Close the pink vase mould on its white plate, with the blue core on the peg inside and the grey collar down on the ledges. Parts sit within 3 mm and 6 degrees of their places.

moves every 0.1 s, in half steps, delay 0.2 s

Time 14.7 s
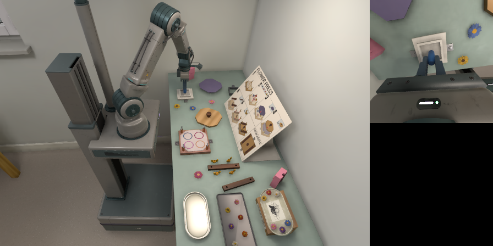C546 R499709528500600500499500400017e482584471

R500504500
hold
hold
R500502500500500500522
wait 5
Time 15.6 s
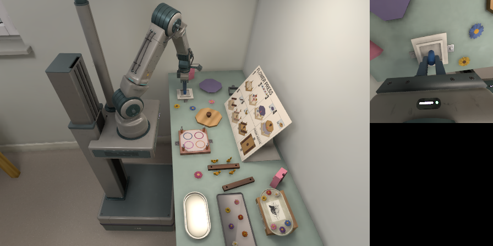C546 R499710528500600500499500400017e482584472

hold
hold
hold
R500478500
R502458498
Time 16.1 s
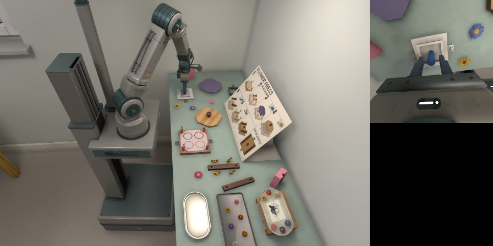C546 R499710528500600500499500400039e483585472

R505446488500500500503
R512448477500502500508
R526458450500508500500
R538468425500510500504
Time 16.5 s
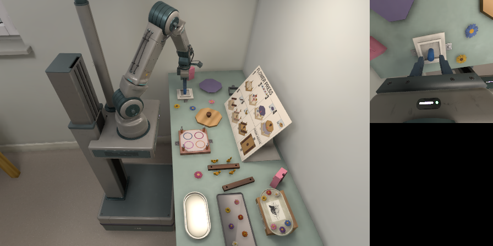C546 R500700525500600500499500400047e478580466

R546478408500512500500
R550484403500512500505
R552488401498512500500
R552490399498514500505
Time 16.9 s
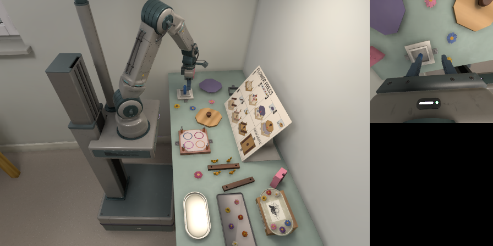C546 R510695508500600501490501400056e475575455

R552490399500514500500
R550490399500514500504
R550490401498512500500e500496458
R550492401498512500505
